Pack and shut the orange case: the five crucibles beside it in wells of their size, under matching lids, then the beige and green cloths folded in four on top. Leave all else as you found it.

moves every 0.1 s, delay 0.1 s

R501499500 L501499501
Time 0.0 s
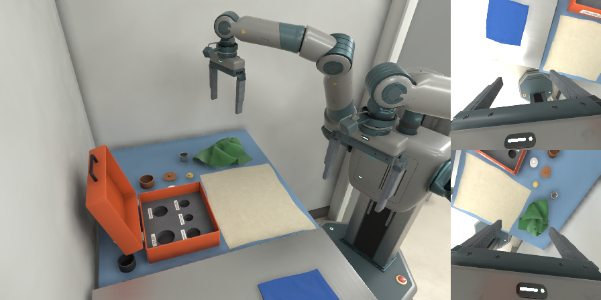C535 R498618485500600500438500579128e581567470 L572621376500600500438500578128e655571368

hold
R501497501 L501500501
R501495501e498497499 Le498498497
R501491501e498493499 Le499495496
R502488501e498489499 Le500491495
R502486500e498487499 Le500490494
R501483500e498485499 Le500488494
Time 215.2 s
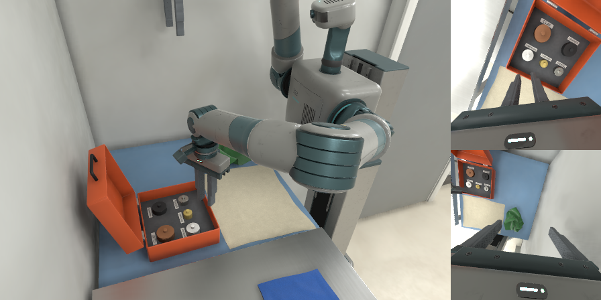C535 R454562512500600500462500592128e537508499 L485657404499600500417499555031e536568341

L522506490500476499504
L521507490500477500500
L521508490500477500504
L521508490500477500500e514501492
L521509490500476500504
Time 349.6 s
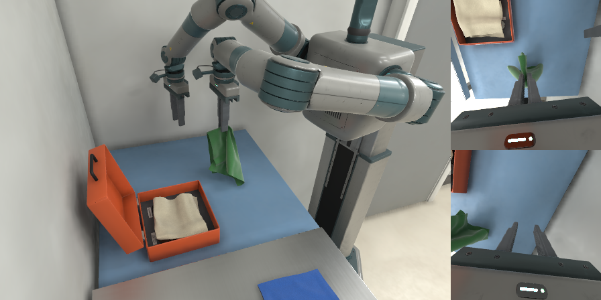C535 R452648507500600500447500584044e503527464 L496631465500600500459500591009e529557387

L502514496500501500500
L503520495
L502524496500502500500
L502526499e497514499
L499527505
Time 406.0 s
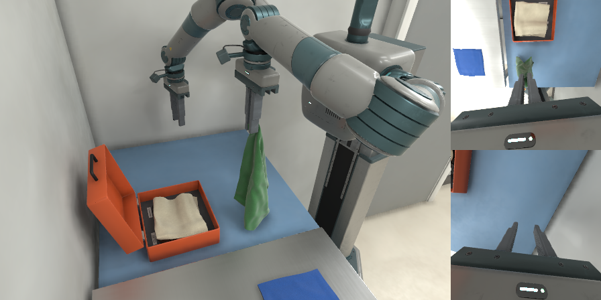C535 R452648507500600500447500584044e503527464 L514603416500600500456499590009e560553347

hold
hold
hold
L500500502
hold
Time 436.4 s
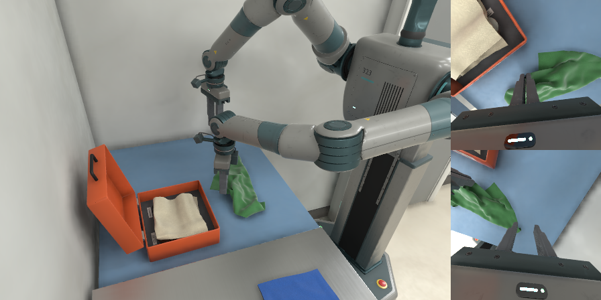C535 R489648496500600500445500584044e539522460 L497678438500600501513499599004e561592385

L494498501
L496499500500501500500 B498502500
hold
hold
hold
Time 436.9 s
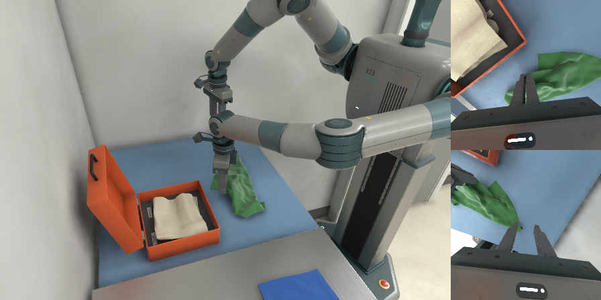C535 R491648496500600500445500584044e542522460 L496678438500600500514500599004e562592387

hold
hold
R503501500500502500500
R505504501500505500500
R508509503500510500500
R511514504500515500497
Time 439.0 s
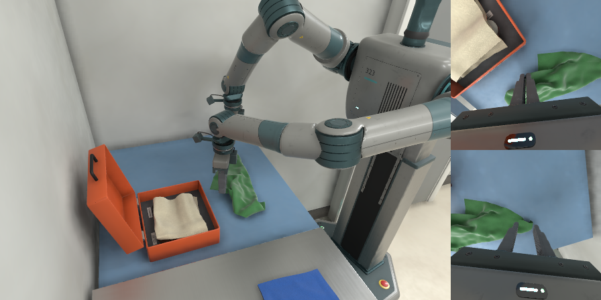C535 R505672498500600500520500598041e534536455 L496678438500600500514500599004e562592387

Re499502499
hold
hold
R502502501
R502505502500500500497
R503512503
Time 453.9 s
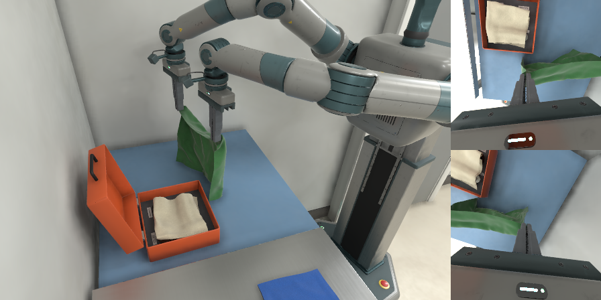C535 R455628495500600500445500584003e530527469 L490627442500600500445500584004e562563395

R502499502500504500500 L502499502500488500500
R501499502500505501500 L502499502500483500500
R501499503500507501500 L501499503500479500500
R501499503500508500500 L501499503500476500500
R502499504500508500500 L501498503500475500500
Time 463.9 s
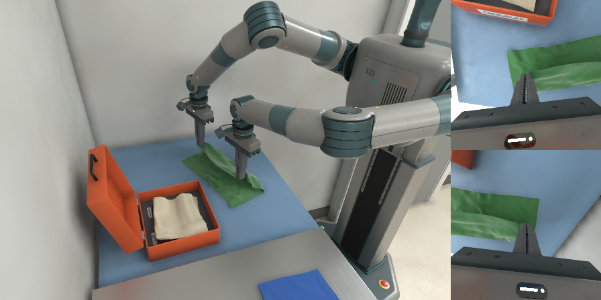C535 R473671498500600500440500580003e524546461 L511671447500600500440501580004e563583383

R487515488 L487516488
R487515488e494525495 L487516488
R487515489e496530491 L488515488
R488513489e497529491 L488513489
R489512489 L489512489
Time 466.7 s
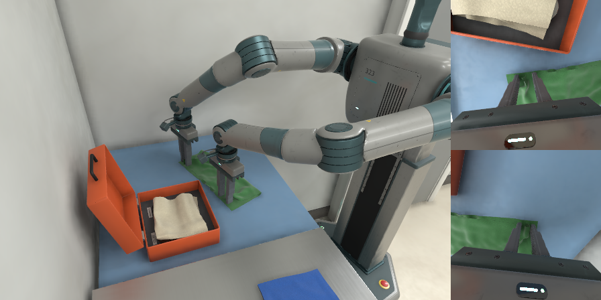C535 R459685488500600500440500580025e520565458 L499685436500600500439500579035e563594385

R497499506 L508499491
R496499506500500501508 L508499491500501500511
R497497506 L508498491
R497495505e497505502 L508496491500500500503
R498491505e498504501 L507492493
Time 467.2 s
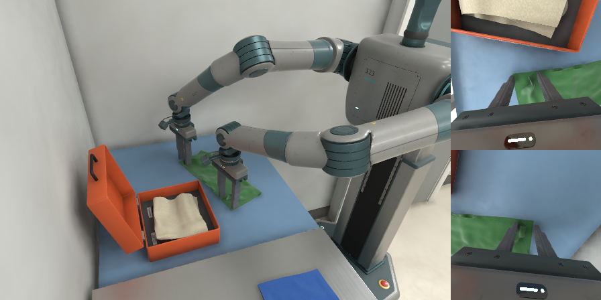C535 R457685491500600500440500580044e518566460 L501685433500600500440500580064e564593381

R498488504500500500500 L506488494
R499485503 L505485496
R500482502500500500503 L504482497
R501480502 L503480498
R501478502 L503478499500500500493
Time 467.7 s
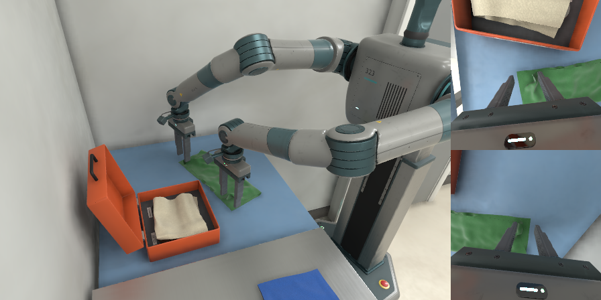C535 R456680492500600500440500580047e519565460 L503680431500600500439500580064e565590377

R502476502 L503477500
R503475502 L504476501500500500496
R503476502 L504476501
R503477501 L504477501
R503481501 L503481501
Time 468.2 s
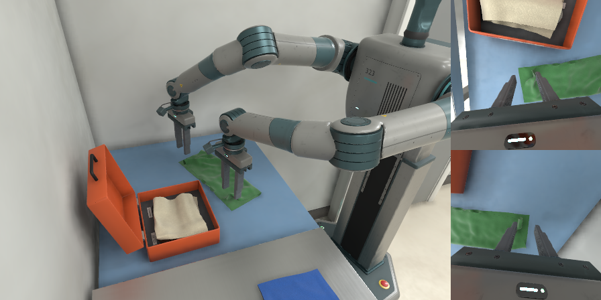C535 R456672493500600500440500580047e520559459 L503672431500600500439500580052e566585376

R503485501 L503486501
L502491500
L502495500500500500497
hold
hold
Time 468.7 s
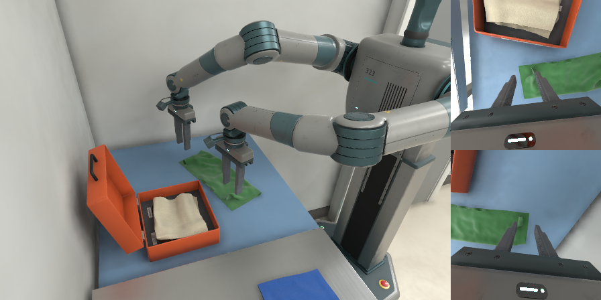C535 R457668493500600500440500580047e522556459 L504667431500600500439500580052e566582375

hold
hold
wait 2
R501496501500500500497 L500499504
R500493503 L498499509
R499488507500501500497 L495499518
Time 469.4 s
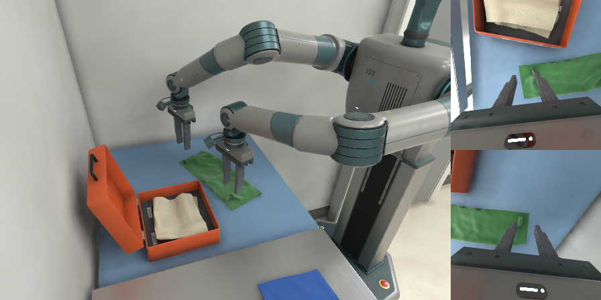C535 R457667493500600500440500580044e522556459 L504667431500600500439500580049e566582376

R498484511500502500492 L491498525500499500500
R497480514500503500500 L489498532
R496478517500503500495e494491512 L487498536500499500497
R495476517500503500500e494489513 L487498538500499500500
R495475517500503500495 L486498539
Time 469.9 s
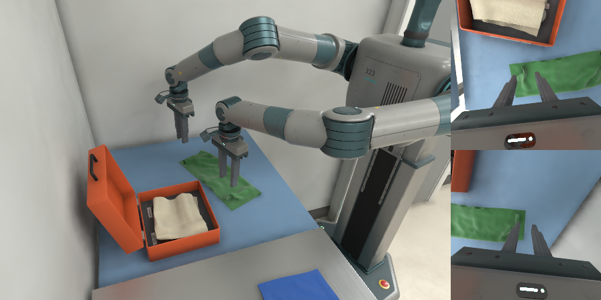C535 R455662497500600500442500581031e521553461 L500667441500600500439501579049e562583385

R496475517500503500500 L486498539500499501500
R496476517500503500496 L486498538
R495476516500503500500 L487498537500499501500
R496478515500503500500 L488498535
R497482512 L491499529500499501497
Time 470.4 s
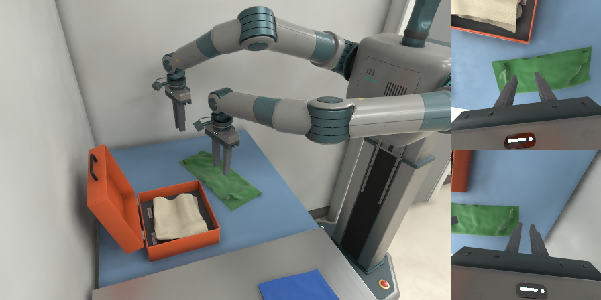C535 R453653504500600500445500583022e520548465 L494667455500600499438501578046e558585401

R499486509 L494499521500499501497
R500491505 L497499512
hold
hold
R501498500
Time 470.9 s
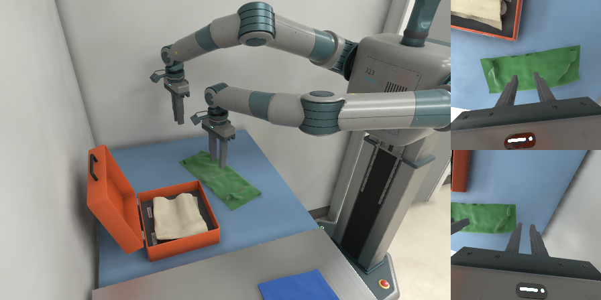C535 R452648508500600500446500584022e519546468 L491667464500600499437501578043e557586411

hold
hold
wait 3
R504499499 L503498499 B501499500
R505499499 L505499499 B502498500
R507499498 L507499498 B504496500
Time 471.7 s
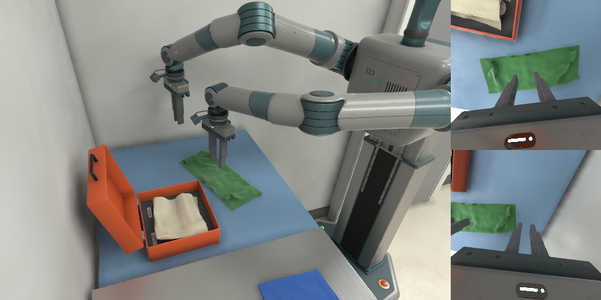C535 R452648508500600500446500584022e519546468 L491667464500600499437500578043e557586411

R509499498 L510499498 B505495500
R511499497 L511499497 B506494500
R514499496 L514499496 B507493499
R517498495 L516498495 B508492499
R518498495 L518499495 B509491499
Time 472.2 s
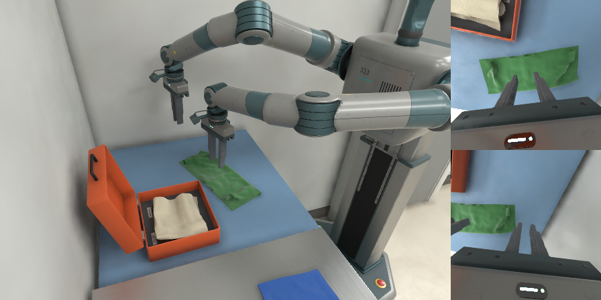C535 R451648508500600500447500585022e517545467 L491667464499600499437500578043e554585408

R519499495 L519499495 B510491500
R520498495 L521499495 B511490500
R521499494e510493492 L522499495 B511489499
R523498494 L523499494 B512489499
R524499495 L524499495 B512489499
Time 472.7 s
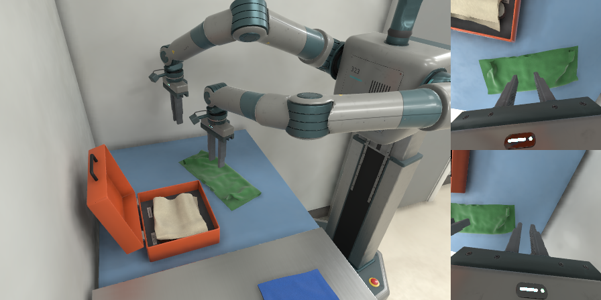C535 R451648508500600500447500585022e514542465 L490667464499600499437500578043e547583403

R524498494 L524498494 B512488499
R524498493 L525499493501499499500 B512488500
R524498494 L525498494 B513488500
R524499494 L524499494e504494485 B512488499
R523499493 L523499494e504494486 B512489499
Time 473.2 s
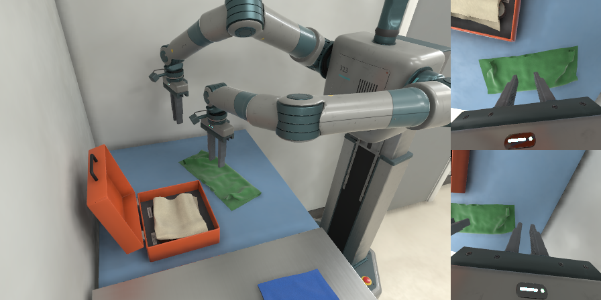C535 R451648508500600500447500585022e510539463 L490667464500600500437500578043e540582397

R523499495 L523499495e504494487 B511489500
R522498494 L523498495500500500500e504497487 B511490500
R521499495 L521499494e504499487 B510490499
R519499495 L519499495 B509491499
R517499495500499500500 L517499496 B508492500
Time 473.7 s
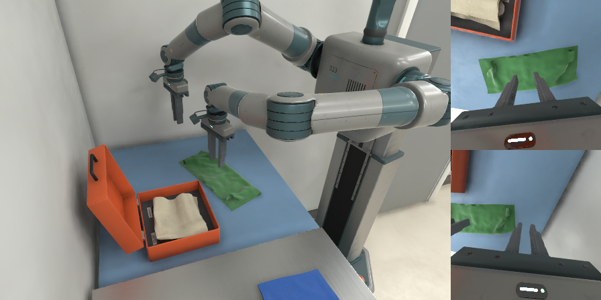C535 R451648509500600500447500585022e508537462 L491667465500600500437500578043e534579394

R516499496 L516499497 B507494500
R514498497 L514499496 B506494499
R512498497 L512499496 B505495499
R510499498 L509499498 B504496500
L507499499
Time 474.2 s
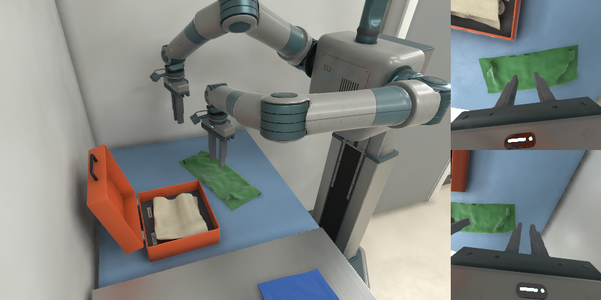C535 R452648509500600500447500585022e506535461 L491667465500600500437500578043e530578392

R505499498
hold
hold
hold
hold
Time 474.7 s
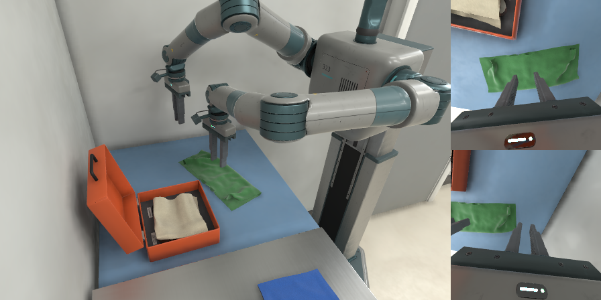C535 R452648508500600500446500584022e506535461 L492667464500600500437500578043e530578391

L501502500
L501505501500500500503
L501511503
L500516504
L500521505
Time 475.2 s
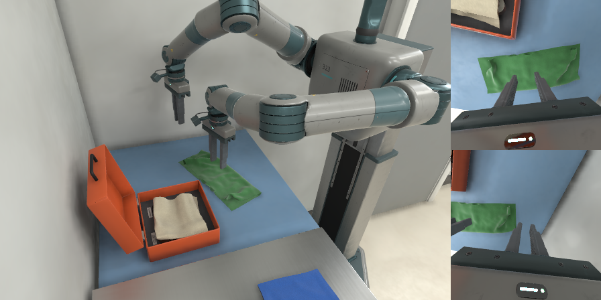C535 R452648508500600500446500584022e506535461 L492669465500600500437500578046e529579392

L500523506500500500503
L500525506
L500525506
L500522505
L501520504
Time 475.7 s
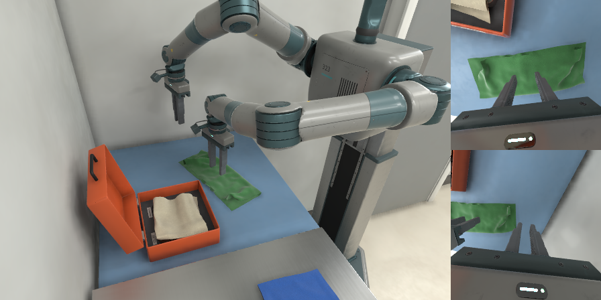C535 R452648508500600500446500584022e506535461 L491678467501600500437500578049e528585395

L501516503
L500513502
L501511501
L501509500
L501508499
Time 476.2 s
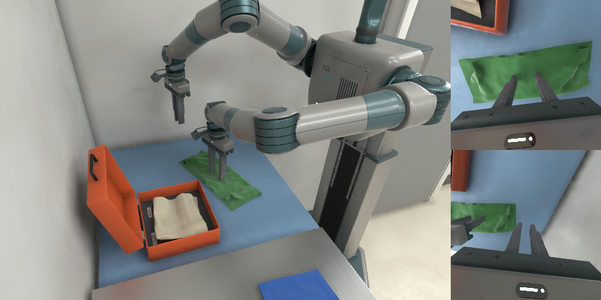C535 R452648508500600500446500584022e506535461 L491684468500600500437500578049e528590397

L501507499
L501506500
L502504500
hold
hold
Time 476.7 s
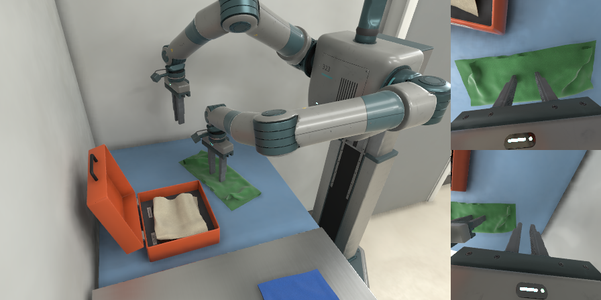C535 R452648508500600500446500584022e506535461 L491687468500600500437500578049e528592397

hold
L502502500500500500497
hold
hold
hold
L502502500500500500496
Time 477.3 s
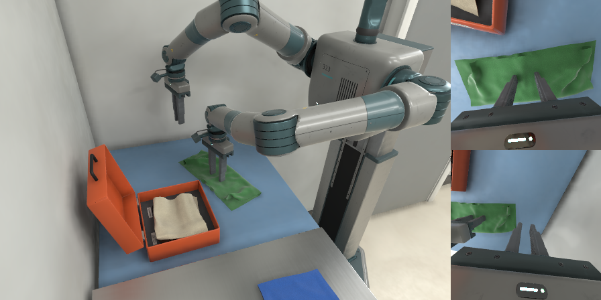C535 R452648508500600500446500584022e506535461 L491687468500600500437500578047e528592397

hold
hold
hold
L502502500500500500496
hold
hold
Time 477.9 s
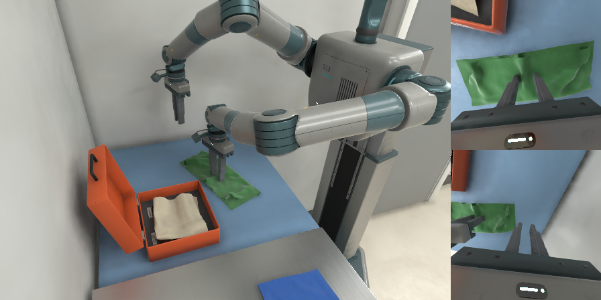C535 R452648508500600500446500584022e506535461 L491687468500600500437500578039e528592397

hold
L502502499500500500496
hold
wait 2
L501502499500500500497
hold
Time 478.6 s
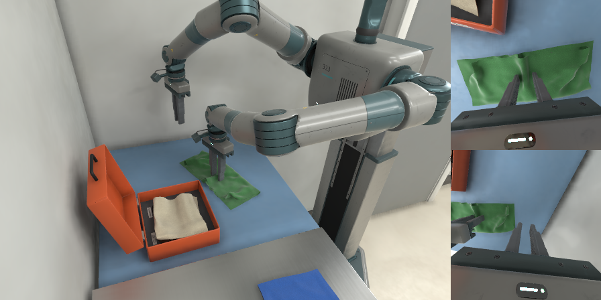C535 R452648508500600500446500584022e506535461 L491687468500600500437500578033e528592397

hold
hold
L502502500500500500496
hold
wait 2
L502502500500500500496
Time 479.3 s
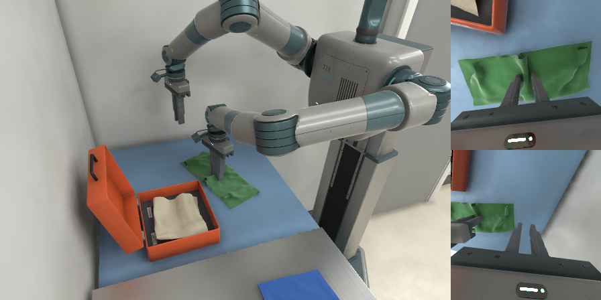C535 R452648508500600500446500584022e506535461 L491687468500600500437500578029e528592397

hold
hold
hold
L502502499500500500496
hold
hold
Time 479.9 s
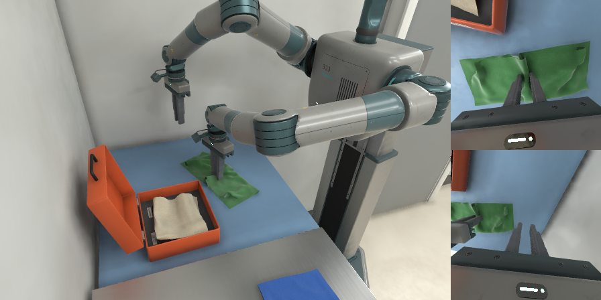C535 R452648508500600500446500584022e506535461 L491687468500600500437500578022e528592397

hold
L502502500500500500496
hold
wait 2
L501502499500500500496
hold
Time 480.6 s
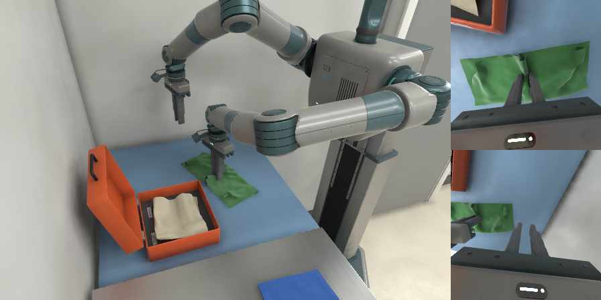C535 R452648508500600500446500584022e506535461 L491687468500600500437500578018e528592397

hold
hold
L502502499500500500493
L502502499500500500493
L502502500500500500495
L502502500500500500495
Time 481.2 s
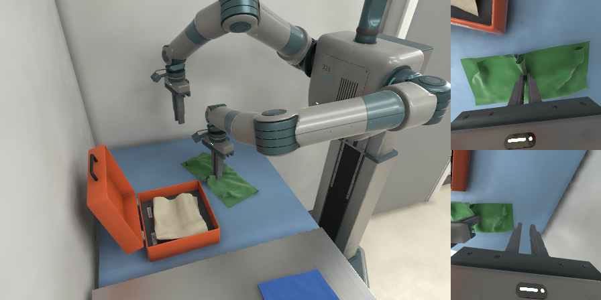C535 R452648508500600500446500584022e506535461 L491687468500600500437500578010e528592397

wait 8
L502501499
hold
L501499499
L501498500
L501497500
L502495500
L502494500
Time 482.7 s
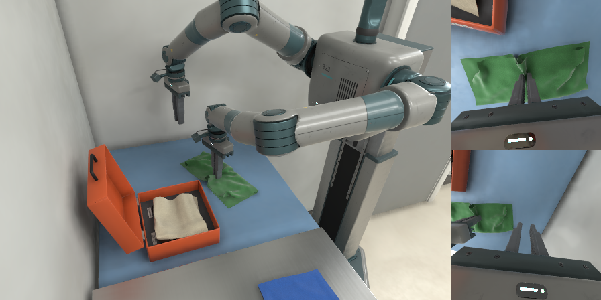C535 R452648508500600500446500584022e506535461 L491687468500600500437500578007e528592397

L502493499
L501492499
L501491499
L501490499
L502489499
